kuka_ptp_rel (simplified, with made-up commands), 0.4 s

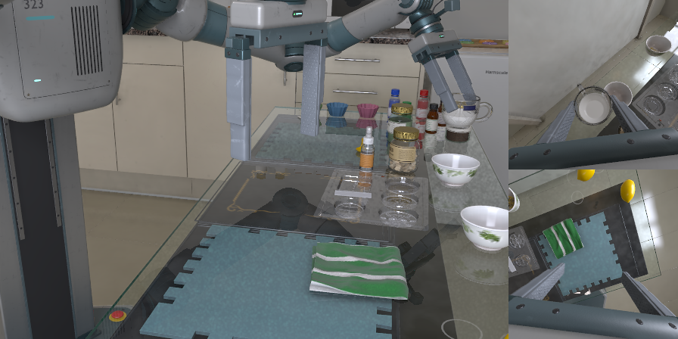R joints 101 16 -87 80 -81 98 -115, 656 -34 984, 0 0 -100, 0 -100 0, 128. L joints 25 67 2 90 71 -82 -8, 627 654 903, 57 -7 -82, -13 -99 -1, 77. Torso joints 600. Camera 1082 -575 1189, -61 71 -34, 76 65 1

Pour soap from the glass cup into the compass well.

L: PTP_REL {A1 6.34, A2 -3.76, A3 -7.62, A4 12.11, A5 -6.66, A6 -6.21, A7 15.81}
L: GRIP(66.5)
